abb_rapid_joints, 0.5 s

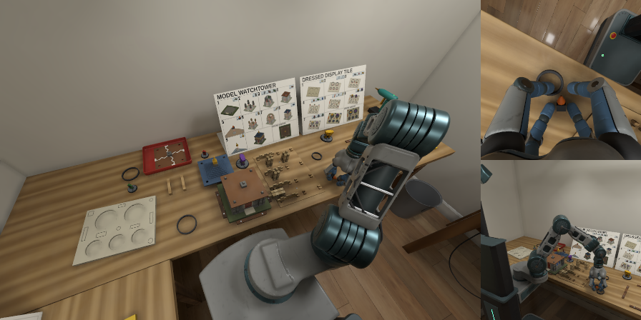R joints 101 -44 27 109 0 43 -122, 234 -477 20, 0 0 -100, 42 91 0, 40, tips 0 -30 157, 29 0 158, 0 30 158, -30 0 157. Torso joints 537. Base. Camera 9 127 705, 57 -30 -76, -46 -89 0
MoveAbsJ [100.6,-43.7,27.3,109.3,-0.1,43.5,-122.0], vmax, fine, tool0;
g_MoveTo 40.4;
Set_thumb [0.0,-29.6,157.5];
Set_index [29.4,0.0,157.7];
Set_middle [0.0,29.8,157.8];
Set_ring [-29.7,0.0,157.4];
Set_torso [536.9];
Set_base [0.0,0.0,0.0];

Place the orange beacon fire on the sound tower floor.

MoveAbsJ [100.7,-43.6,27.5,109.5,-0.1,43.0,-122.0], vmax, fine, tool0;
g_MoveTo 28.9;
Set_thumb [0.0,-24.6,157.5];
Set_index [23.4,0.0,157.7];
Set_middle [0.0,23.8,157.8];
Set_ring [-24.7,0.0,157.4];
Set_base [0.2,0.0,0.0];
